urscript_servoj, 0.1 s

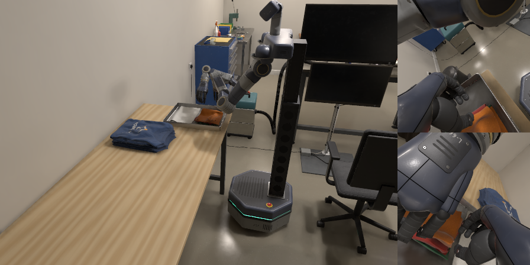R joints -14 33 20 72 35 -104 -85, 492 -59 117, 0 14 -99, -2 99 14, 21, tips 15 29 124, 21 64 125, 4 65 125, -13 65 122, -27 67 110. L joints 14 41 -71 92 53 -78 -27, 374 -68 117, 0 13 -99, -1 99 13, 24, tips 15 -27 124, 21 -67 125, 4 -67 125, -12 -67 122, -27 -69 110. Torso joints 681. Base. Camera 0 1827 927, 24 -84 -48, -96 -27 -1
servoj([-0.2473, 0.5761, 0.3557, 1.2610, 0.6145, -1.8154, -1.4852]) # right
rq_move(200) # right
set_thumb([0.015, 0.029, 0.124]) # right
set_index([0.021, 0.064, 0.125]) # right
set_middle([0.004, 0.065, 0.125]) # right
set_ring([-0.013, 0.065, 0.122]) # right
set_little([-0.027, 0.067, 0.110]) # right
servoj([0.2514, 0.7194, -1.2336, 1.6015, 0.9283, -1.3576, -0.4771]) # left
rq_move(190) # left
set_thumb([0.015, -0.027, 0.124]) # left
set_index([0.021, -0.067, 0.125]) # left
set_middle([0.004, -0.067, 0.125]) # left
set_ring([-0.012, -0.067, 0.122]) # left
set_little([-0.027, -0.069, 0.110]) # left
set_torso([0.681])
set_base([0.000, 0.000, 0.0000])

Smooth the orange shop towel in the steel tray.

servoj([-0.2488, 0.5745, 0.3574, 1.2688, 0.6142, -1.8151, -1.4754]) # right
rq_move(188) # right
set_thumb([0.015, 0.025, 0.124]) # right
set_index([0.021, 0.068, 0.125]) # right
set_middle([0.004, 0.069, 0.125]) # right
set_ring([-0.013, 0.069, 0.122]) # right
set_little([-0.027, 0.072, 0.110]) # right
servoj([0.2593, 0.7143, -1.2354, 1.6111, 0.9223, -1.3610, -0.4687]) # left
rq_move(177) # left
set_thumb([0.015, -0.022, 0.124]) # left
set_index([0.021, -0.071, 0.125]) # left
set_middle([0.004, -0.071, 0.125]) # left
set_ring([-0.012, -0.071, 0.122]) # left
set_little([-0.027, -0.074, 0.110]) # left
set_base([0.000, 0.000, 0.0002])
